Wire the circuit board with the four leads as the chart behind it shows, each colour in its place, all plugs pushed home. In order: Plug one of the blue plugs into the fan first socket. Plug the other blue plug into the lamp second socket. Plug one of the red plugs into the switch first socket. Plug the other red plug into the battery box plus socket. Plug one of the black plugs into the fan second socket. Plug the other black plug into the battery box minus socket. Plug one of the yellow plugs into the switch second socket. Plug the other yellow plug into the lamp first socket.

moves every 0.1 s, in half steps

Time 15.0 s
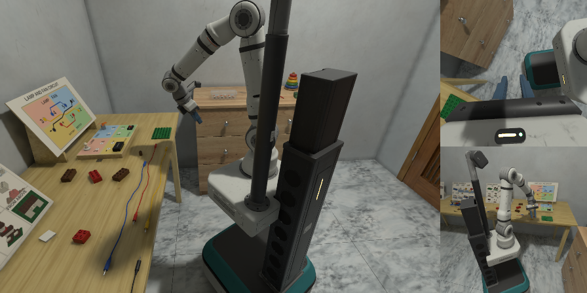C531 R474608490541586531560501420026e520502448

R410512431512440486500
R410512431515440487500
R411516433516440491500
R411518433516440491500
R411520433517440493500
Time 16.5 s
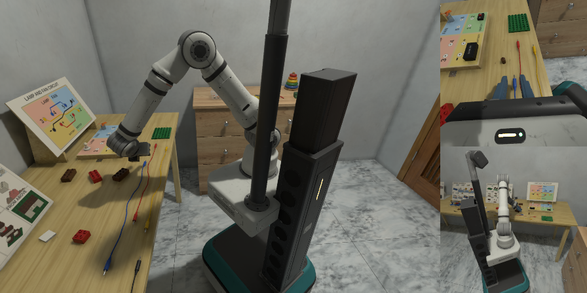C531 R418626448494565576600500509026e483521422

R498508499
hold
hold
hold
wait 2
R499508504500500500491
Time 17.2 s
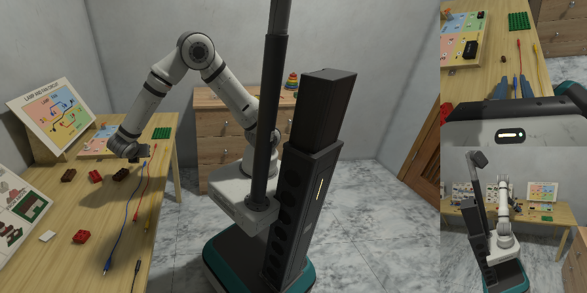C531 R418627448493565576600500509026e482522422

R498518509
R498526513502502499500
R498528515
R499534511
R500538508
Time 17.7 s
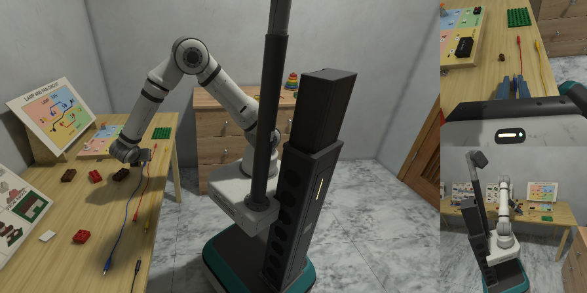C531 R417634451494564576600500508017e478525422

R501534504
R501526502
R500518500
R500512500498500501483
R500506500
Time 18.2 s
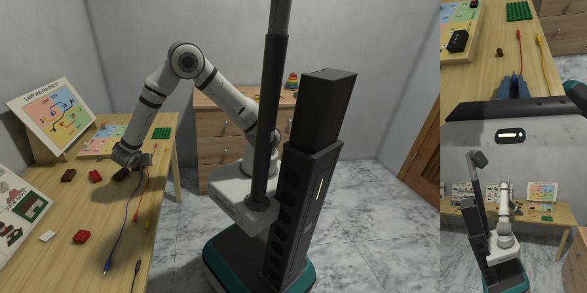C531 R417639451494564576600500508012e475528421

hold
hold
hold
hold
hold
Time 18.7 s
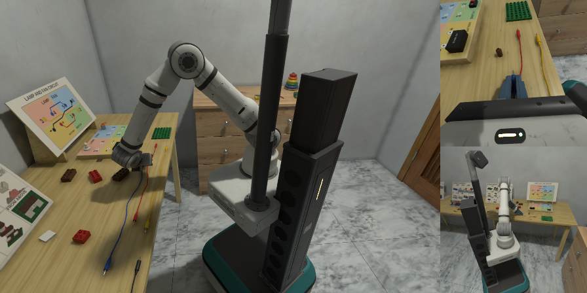C531 R417639451494564576600500508010e475528421

hold
R496488501
R497466505
R498438515498502501500
R499418525496504499500
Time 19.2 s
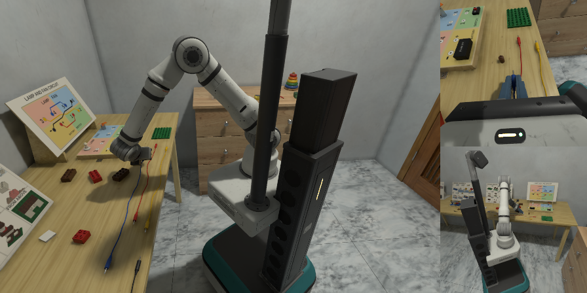C531 R417631453495565576600500507009e478524423

R495400537487508500500
R494390548481514499500
R493388554471522500500
R490392557465526500500
R487394562461528503500
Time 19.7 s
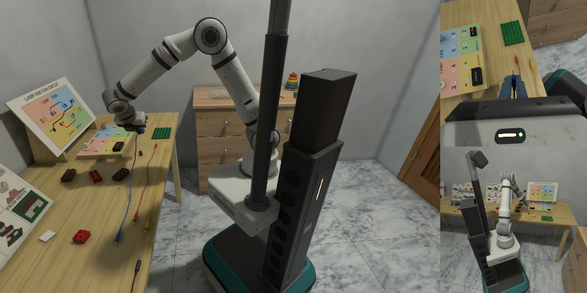C531 R416605466505581559600500491009e492513435

R486396565460530506500
R483400568461532508500
R479402569459530510500
R471404571460530512500
R464408576460530514500
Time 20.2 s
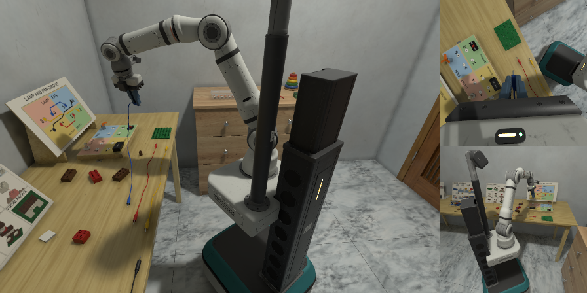C531 R411579483509597525594500465009e496511448

R451422580461532516500
R438438584462532518500
R422468586462532520500
R410500584461532524500
R408540576462534526500
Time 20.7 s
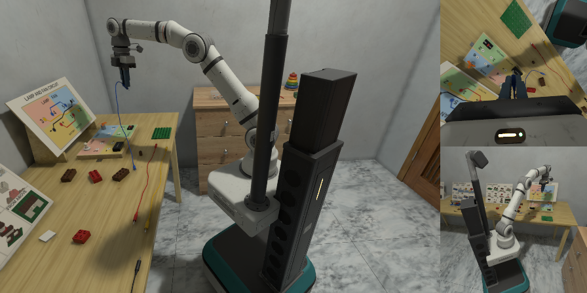C531 R393570503493599490581500441009e481525467

R411568566465534529500
R418590554467534531500
R422602545468534533500
R427608535471536534500
R426612526473534535500
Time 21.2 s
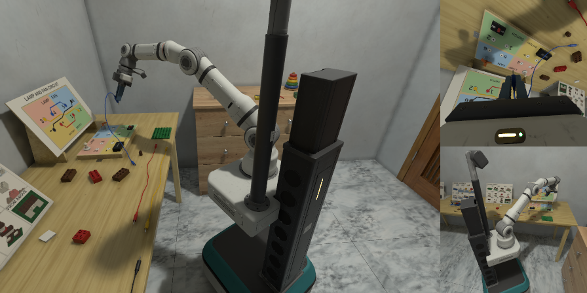C531 R373592516462587470561500420009e474539482

R425612514478530532500
R425610506484524524500
R429600494490516516500
R441586484
R457570482499504504500
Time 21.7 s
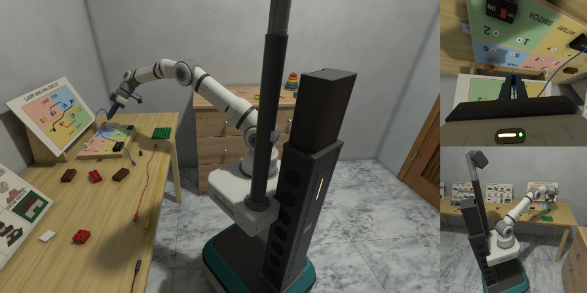C531 R357615516444577468549500413009e467551486

R470558484
R484540488
R492526494
R497514497
R499508498
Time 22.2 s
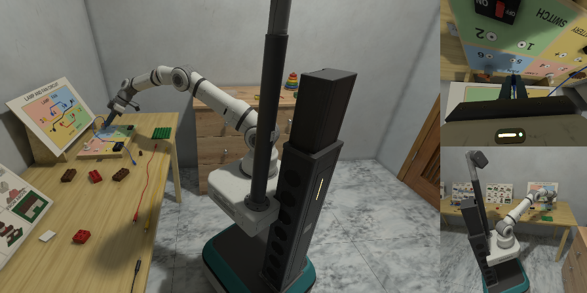C531 R353623514443576469548500412009e464556486

R499504498
hold
hold
hold
hold
